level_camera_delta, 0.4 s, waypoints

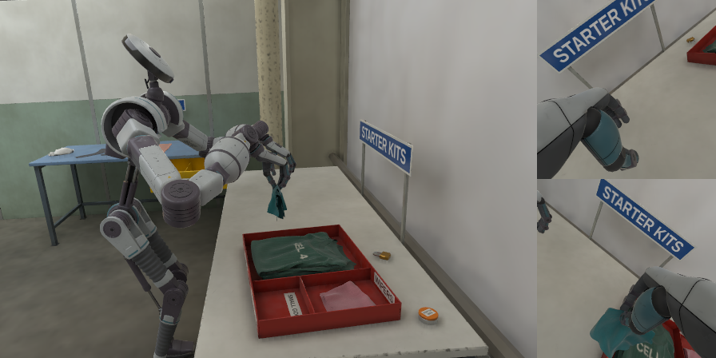R 13 495 1524, 5 100 1, 98 -5 21, 0, tips 22 51 152, 29 69 155, 5 67 154. L 46 559 1934, 0 100 -1, -99 0 13, 59, tips 21 -18 153, 30 -98 154, 6 -98 155. Base. Camera 1539, -1 29 96, 100 4 0

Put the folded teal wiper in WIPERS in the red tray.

R500500499500500500500t502524490i500481492m501494497 L500500499500500500501t500500500m500500500 B498481502
